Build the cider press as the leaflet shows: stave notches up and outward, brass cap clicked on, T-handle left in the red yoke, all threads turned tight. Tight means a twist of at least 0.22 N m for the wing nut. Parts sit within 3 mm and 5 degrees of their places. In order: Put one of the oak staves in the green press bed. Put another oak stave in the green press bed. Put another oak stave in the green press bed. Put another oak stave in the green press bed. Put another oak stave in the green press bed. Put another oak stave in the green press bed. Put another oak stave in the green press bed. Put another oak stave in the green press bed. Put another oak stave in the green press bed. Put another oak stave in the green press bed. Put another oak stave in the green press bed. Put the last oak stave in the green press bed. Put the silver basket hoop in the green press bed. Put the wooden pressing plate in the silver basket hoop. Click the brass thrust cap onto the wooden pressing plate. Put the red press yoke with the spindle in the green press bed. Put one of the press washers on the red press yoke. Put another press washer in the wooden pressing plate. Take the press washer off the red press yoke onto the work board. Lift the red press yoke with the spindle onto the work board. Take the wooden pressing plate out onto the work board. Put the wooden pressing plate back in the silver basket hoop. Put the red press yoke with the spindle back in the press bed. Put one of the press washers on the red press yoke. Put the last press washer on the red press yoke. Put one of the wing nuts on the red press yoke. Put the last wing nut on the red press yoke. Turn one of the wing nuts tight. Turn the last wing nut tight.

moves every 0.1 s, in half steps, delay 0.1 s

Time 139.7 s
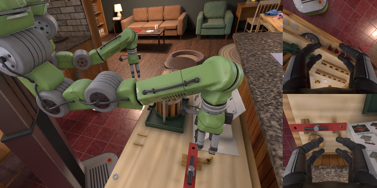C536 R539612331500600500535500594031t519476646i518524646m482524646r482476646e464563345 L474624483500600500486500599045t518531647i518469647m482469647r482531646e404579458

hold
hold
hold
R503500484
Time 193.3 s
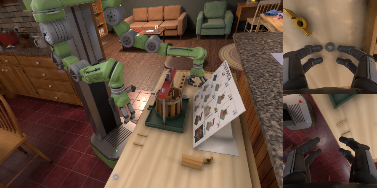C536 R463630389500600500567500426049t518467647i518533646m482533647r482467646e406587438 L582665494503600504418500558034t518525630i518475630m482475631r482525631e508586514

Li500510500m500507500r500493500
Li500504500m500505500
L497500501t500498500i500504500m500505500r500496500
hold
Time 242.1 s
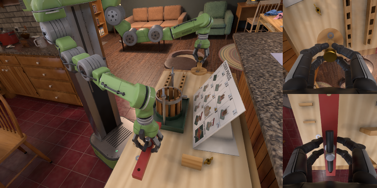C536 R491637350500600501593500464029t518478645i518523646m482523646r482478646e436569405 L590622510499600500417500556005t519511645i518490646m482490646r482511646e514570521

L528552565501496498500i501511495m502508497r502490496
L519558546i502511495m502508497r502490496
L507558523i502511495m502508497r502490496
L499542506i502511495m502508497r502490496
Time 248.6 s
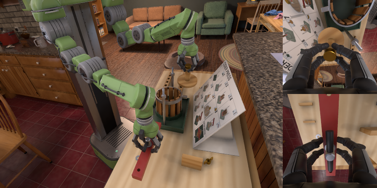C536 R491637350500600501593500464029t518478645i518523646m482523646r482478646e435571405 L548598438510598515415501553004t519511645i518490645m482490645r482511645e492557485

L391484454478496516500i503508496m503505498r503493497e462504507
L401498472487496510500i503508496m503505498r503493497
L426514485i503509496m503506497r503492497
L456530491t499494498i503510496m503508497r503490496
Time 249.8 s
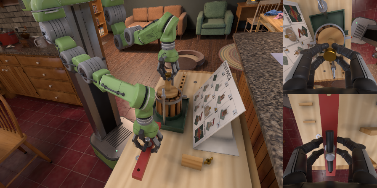C536 R491637350500600501593500464029t518478645i518523646m482523646r482478646e436571405 L522601425500600500414500551005t519511646i518490645m482490646r482511646e480560487

Lt499496498i503508496m503505497r503493497
L500498504t499496498i503507497m503504498r503494497
Lt499497499i503506498m503503499r503494498
Lt499496498i503508496m503506498r503493497
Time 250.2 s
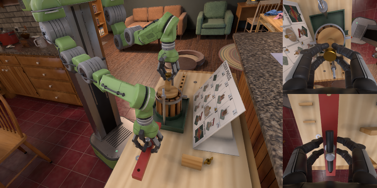C536 R491637350500600501593500464029t518478645i518523646m482523646r482478646e436571405 L522601425500600500414500551005t519511645i518490645m482490645r482511646e480561487

L498496505t499494497i503510495m503508497r503491496
Li503510495m503507497r503491496
Li503510496m503508497r503490496
L499498506508498497500i503511496m503508497r503490496
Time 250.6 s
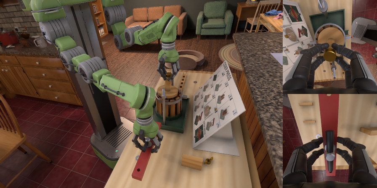C536 R491637350500600501593500464029t518478645i518523646m482523646r482478646e436571405 L522601425500600500414500551005t519511645i518490645m482490645r482511645e480561487

L500500509516498494500i503511496m503508497r503490496
L499508508513498495500i503511495m503508497r503490496
L498516505i503511495m503508497r503490496
L498526504i503511495m503508497r503490496
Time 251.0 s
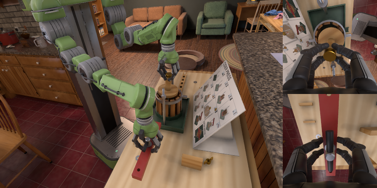C536 R491637350500600501593500464029t518478645i518523646m482523646r482478646e436571405 L523602426503600508414499550004t519511645i518490645m482490646r482511645e480559484

L498540504i503511495m503508497r503490496
L499566506i503511495m503508497r503491497
L500594511i500511496m500509496r500491497
L501608512
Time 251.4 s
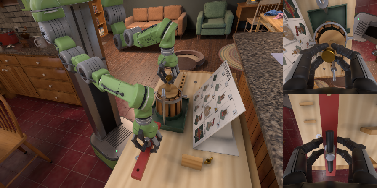C536 R490637350500600501593500464029t518478645i518523646m482523646r482478646e436571405 L522607424504600507414500550005t519510644i518488646m482490645r482510644e480563484

L501606512
L499588513
L500560515
Re503492497 L501530518e499534506
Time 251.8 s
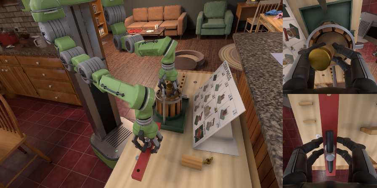C536 R490638350500600501593500464029t518478645i518523646m482523646r482478646e436571405 L522625424503600508413498550015t519513645i518482648m482494644r482506643e479573484

L501518518
hold
hold
hold
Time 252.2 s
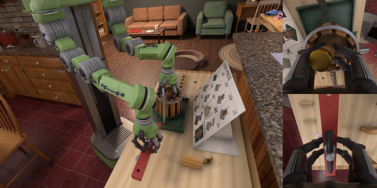C536 R490637350500600501593500464029t518478645i518523646m482523646r482478646e435571405 L522629424503600507413499550015t519513645i518482648m482494644r482506644e479578485

hold
Rt500526488r500540477 L502502510500500500500
L501500503497500501500
L499498497495500502500
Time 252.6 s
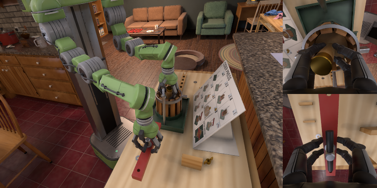C536 R491637350500600501593500464029t518478645i518523646m482523646r482478646e436571405 L522630424503600507413499550014t519513645i518482648m482494644r482506644e479578485

L499496493492500503500
L498494490492500503500
L496494489493500501500
L496494494
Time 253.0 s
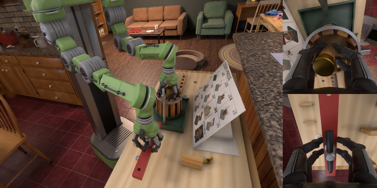C536 R491637350500600501594500465029t518478645i518523646m482523646r482478646e436571405 L522630423501600503413499550013t518513646i518484648m482494644r482506644e480578485

Lt500492497i499515494
hold
hold
L497498501496500500500
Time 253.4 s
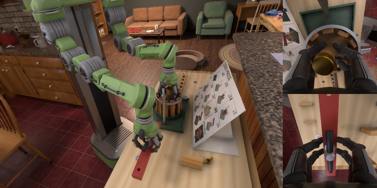C536 R491637350500600501593500464029t518478645i518523646m482523646r482478646e436571405 L522629422501600502413500550013t519514646i518484648m482494644r482507644e480578485

L497498507491500500500
L497500512487500501500
L498498514485500500500
L499498517485500500500
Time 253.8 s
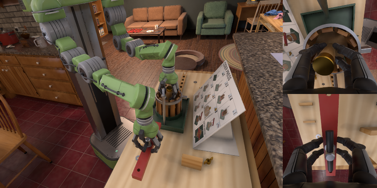C536 R491637350500600501593500464029t518478645i518523646m482523646r482478646e436571405 L522630422501600496413503550013t519514646i518484648m482494644r482507644e479580488

L500500515487500499500
L498506510
L498508505t500491496i499514494
L499508502i499514494
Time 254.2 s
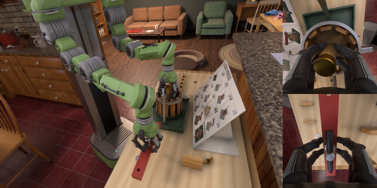C536 R490637350500600501593500464029t518478645i518523646m482523646r482478646e436571405 L522631424501599489413506550013t519513646i518484648m482494644r482507644e477584493

L498510504i499514494
L498508504t500491497i499514495
L498508504i499514495
L498508504i498513495
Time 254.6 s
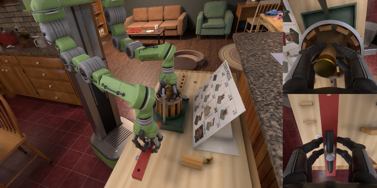C536 R491637350500600501593500464029t518478645i518523646m482523646r482478646e436571405 L522633424501599489413506550012t520513646i518485647m482494644r482507644e477585493

L498508504i498514494
L498510504i498514494
L498510504t499492497i498513495
L497510503i499512496
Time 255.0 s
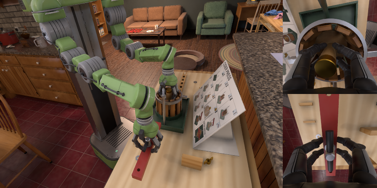C536 R491637350500600501593500464029t518478645i518523646m482523646r482478646e436571405 L522636424501599489413506550011t520512646i518485647m482494644r482507644e477586493

L498508504i499512496
L498506504t499493497i499512496r500495498
Li499512496m500505498
Li499511496r500496498
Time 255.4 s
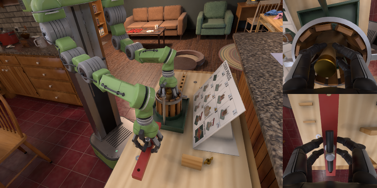C536 R491637350500600501593500464029t518478645i518523646m482523646r482478646e436571405 L522638424501599489413506550011t520512646i518485647m482494644r482507644e477587494

Li499511496m500504498
Lt499494497i499510496
L498498504i499510496
L498502504t499493497i499511496
L498506504t499492497i499512496m500506497r500495498
L498506504i499512496r500494498
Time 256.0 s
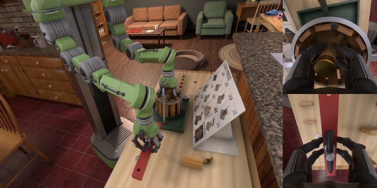C536 R491637350500600501593500464029t518478645i518523646m482523646r482478646e436571405 L522639424501599489413506550011t520513646i518485647m482494644r482507644e477587494

L498506504i499512496
Li499512496m500507497
Li499512496r500494497
Li499511496m500506497r500495497
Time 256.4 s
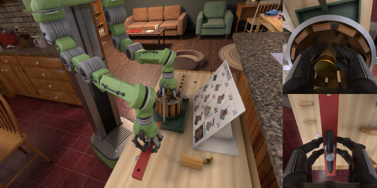C536 R491637350500600501593500464029t518478645i518523646m482523646r482478646e436571405 L522641424501599489413506550011t520513646i518485647m482494644r482507644e476588494

Lt499493497i499511496m500505497
L499498502t499495498i499507497m500504498r500497498
Lt500499500i500502500m500501500r500499500
Lt500501500i500499500m500499500r500501500
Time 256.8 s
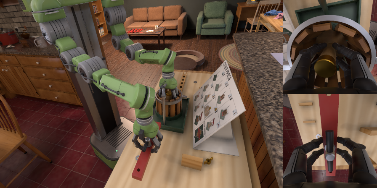C536 R491637350500600501593500464029t518478645i518523646m482523646r482478646e436571405 L522640424501599489413506550011t520513646i518485647m482494644r482507644e476588494

Lt500501500i500499500m500498500r500501500
Lt500502500i500498500m500498500r500502500
Lt500502499i500497499m500497500r500502500
Lr500502500
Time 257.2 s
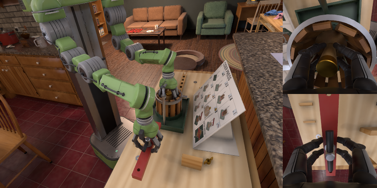C536 R491637350500600501593500464029t518478645i518523646m482523646r482478646e436571405 L522641424501599489413506550016t520515646i518483648m482492644r482509644e477588494

Li500498500m500498500r500502500
L497496503
L497494503
L497486503
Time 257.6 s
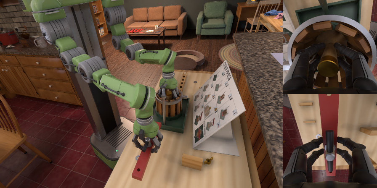C536 R491637350500600501593500464029t518478645i518523646m482523646r482478646e436571405 L522640424501599489413506550020t520517645i518480647m482490644r482511644e477588494

L498468504506500501500
L498450504513500501500m500501500r500499500
L497444501515500500500
L497454503515500500500
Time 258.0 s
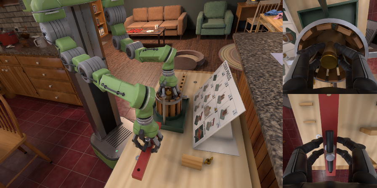C536 R491637350500600501593500464029t518478645i518523646m482523646r482478646e436571405 L522635424501600493413504550020t520517645i518480647m482489644r482512645e477584492

L498472504t500499501
L498488504
Lt500499500
hold
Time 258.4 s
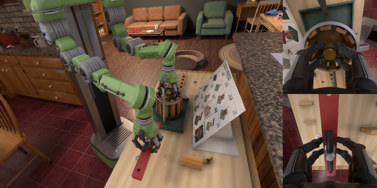C536 R491637350500600501593500464029t518478645i518523646m482523646r482478646e436571405 L522629424501600500413501550019t520516646i518480647m482489645r482511645e479578488

Lt499497500i500506499m500496502r500501502
L498502504499500502500t499499500i500506498m500499501r500501501
Lt499499500i500506498m500501500r500499500
Lt499498499i500505498m500503499r500498499
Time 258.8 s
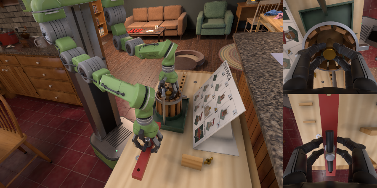C536 R491637350500600501593500464029t518478645i518523646m482523646r482478646e436571405 L522629424500600500413500550015t519515646i518483647m482487646r482512646e479578488

Li500503499
L498500505m500502500
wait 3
L500498504t500499500i500501500m500501500
L500496504t500501500i500499500m500499500r500501500
R499490508 L498492504
R497476523 L498476504t500502500i500498500m500498500r500502500
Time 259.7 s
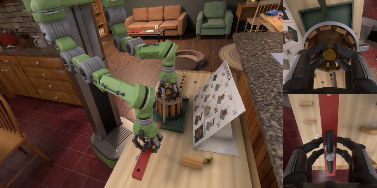C536 R491637350500600501593500464029t518478645i518523646m482523646r482478646e436571405 L522629424500600500413500550014t519515646i518484646m482489646r482511645e479578488

R496458544500498500500 L500454504t500502500i500498500m500497500r500503500
R496432573 L506432507500498500500t500504500i500496500m500496500r500504500
R497414595499496502500 L519420511500496500500t500504500i500496500m500492500r500507501
R501404607499496502500 L548418519500492500500t500504500r500507501e537452486
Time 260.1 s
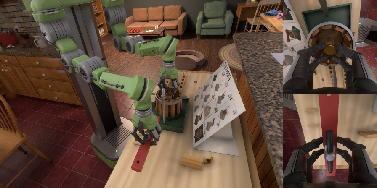C536 R490631358500600501594500465029t518478645i518523646m482523646r482478646e433573411 L523622424500600500413500550020t519518646i518482646m482486646r482514645e479574488

R504404611499496502500e497478531 L577428529500486500500i500498500e551452488
R510406611 L595442542500482500500
R517412610502498501500 L598458554500482500500r500502500
R525412612 L586474568500482500500m500499500
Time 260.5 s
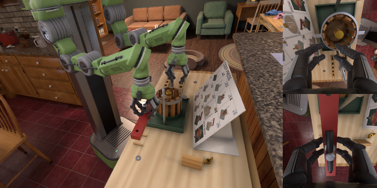C536 R491612379501600499595499467029t518478645i518523646m482523646r482478646e430570423 L536607429499600500409499542027t519522646i518478646m482479646r482521646e488564486

R534414611501498503500 L568490584501482498500
R550424609 L548508604501482498500
R567434606499502502500e549442533 L538518617499482497500e505538557
R582446602e563446530 L528530624501480498500
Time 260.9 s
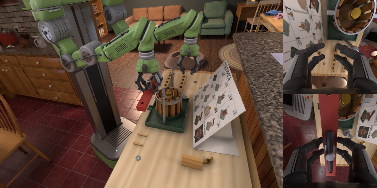C536 R499597400500600499595500469029t518478645i518523646m482523646r482478646e433561433 L552605445499600500405499530027t519522646i518478646m482478646r482522646e494561494

R588456593500502500500e570458529 L524534624501482498500
R579474579503502499500 L520536623502482501500
R560494562501502498500 L518536624502482501500e491520555
R536516538 L517534621502482501500e489512554
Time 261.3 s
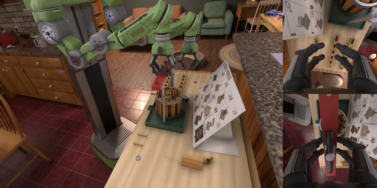C536 R516589419499600499594501467029t518478645i518523646m482523646r482478646e446552439 L558612471500600499402500517027t519522646i518478646m482478646r482522646e493570507

R513530519e515516505 L513534615503484499500e492520549
R500524504e502506501 L508528591503486499500e498524534
L505516563501490498500
L501508533
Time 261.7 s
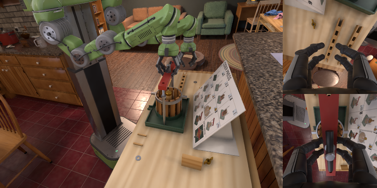C536 R522594424499600499594501466029t518478645i518523646m482523646r482478646e450554441 L562619493500600500400500506027t519522646i518478646m482478646r482522646e490574517

hold
L497498501502500501500
hold
L496498500
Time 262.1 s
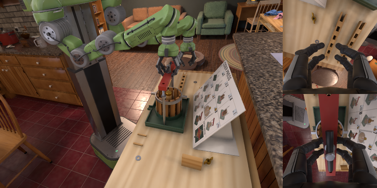C536 R522594424499600499594500466029t518478645i518523646m482523646r482478646e450554441 L563620497500600500400500504027t519522646i518478646m482478646r482522646e490575519

hold
hold
hold
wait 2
R493494497 L495496498
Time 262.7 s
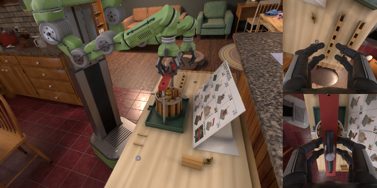C536 R522594424499600499594500466029t518478645i518523646m482523646r482478646e450554441 L563620497500600500400500504027t519522646i518478646m482478646r482522646e490575519

hold
hold
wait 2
R497492501500502500500
hold
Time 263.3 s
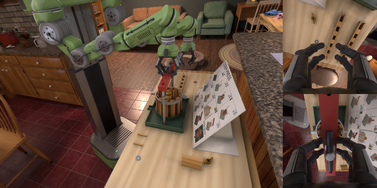C536 R522595424499600499594500466029t518478645i518523646m482523646r482478646e449554441 L563620497500600500400500504027t519522646i518478646m482478646r482522646e490575519

R495498502
R495504502
R496506500
R496506498
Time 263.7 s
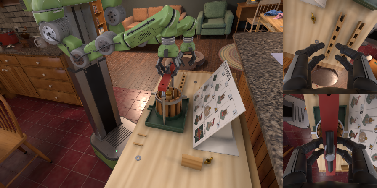C536 R522595424499600499594500465029t518478645i518523646m482523646r482478646e449555441 L563620497500600500400500504027t519522646i518478646m482478646r482522646e490575519

R495506498 L496498498
R495506498
R494506499
R494506499
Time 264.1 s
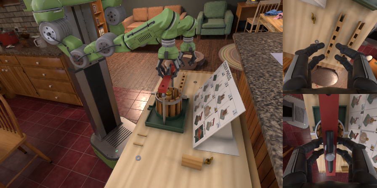C536 R522598424499600499594500466029t518478645i518523646m482523646r482478646e449557441 L563620497500600500400500504027t519522646i518478646m482478646r482522646e490575518

R494506499
R496508498
R496506498
R496506498
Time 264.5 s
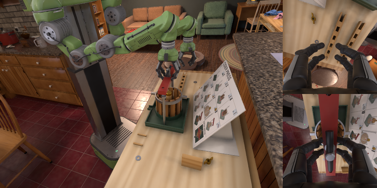C536 R522600424499600499594500466029t518478645i518523646m482523646r482478646e449559441 L563620497500600500400500504027t519522646i518478646m482478646r482522646e490575518

R496506498
R494508499
R494506499
R495506498
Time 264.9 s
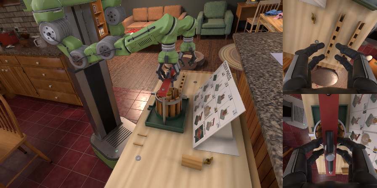C536 R522603424499600499594500465029t518478645i518523646m482523646r482478646e449561441 L563620497500600500400500504027t519522646i518478646m482478646r482522646e490575518

R496506498
R496508498
R496504498
hold
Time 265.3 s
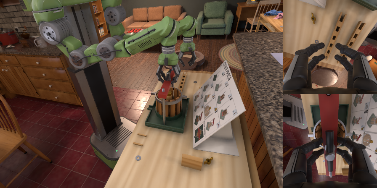C536 R522605424499600499594500466029t518478645i518523646m482523646r482478646e449563441 L563620497500600500400500504027t519522646i518478646m482478646r482522646e490575518

hold
R494492499 Lt500501500i500499500m500499500r500501500
R494486499
R495476498
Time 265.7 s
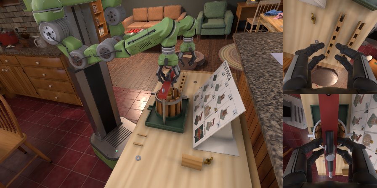C536 R522605424499600499594500466029t518478645i518523646m482523646r482478646e449563441 L563620497500600500400500504028t519522646i518478646m482478646r482522646e490575518

R496464498 L495496498
R496456498 L492490479500504500500
R495454498 L487484455500508500500
R495452498 L480474421500514500500
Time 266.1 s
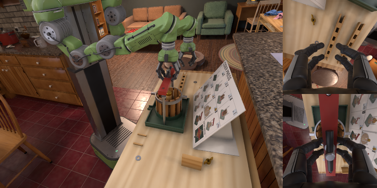C536 R522600424499600499594500465029t518478645i518523646m482523646r482478646e449560441 L562619494500600500400500505029t519523646i518477646m482477646r482523646e490575518

R495450498 L474466395500518500500
R487450490 L473460379500520500500
R477452477 L470460375498520499500
R457468455 L467462376498520499500e511472441
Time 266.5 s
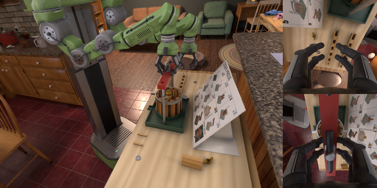C536 R521591422499600498594500465029t518478645i518523646m482523646r482478646e449554441 L558613473499600501402499518029t519523646i518477646m482477646r482523646e491569510

R439484436 L464464377498522499500e513474436
R426498415500498500500 L461464380498522499500e509474434
R423508403 L453468383498522499500
R426512391502498501500 L440478393498520499500
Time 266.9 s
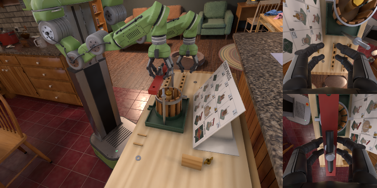C536 R509590408500600499594499466029t518478645i518523646m482523646r482478646e441552436 L551606448500600501405500532029t519523646i518477646m482477646r482523646e493563497

R434510386 L425490408498518499500
R446506380499498502500 L407506424498518499500
R454506381 L396522439498518499500
R461506380498500499500e502494461 L406536456498514499500e457536488
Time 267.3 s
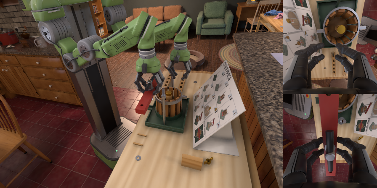C536 R497593384500600500595500467029t518478645i518523646m482523646r482478646e434554426 L534605429500600501411500545029t519523646i518477646m482477646r482523646e487560488

R466508383498502499500 L427546472499510502500
R477506403500504500500 L458552486
R488500427498504499500 L483548495499502502500
R496498463 L495532502
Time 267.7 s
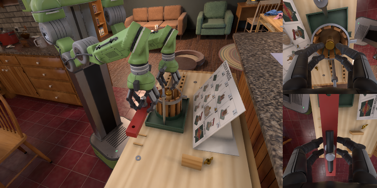C536 R490596362499600500594501466029t518478645i518523646m482523646r482478646e434552413 L522615423500600501414500550029t519523646i518477646m482477646r482523646e479567487

hold
hold
hold
hold
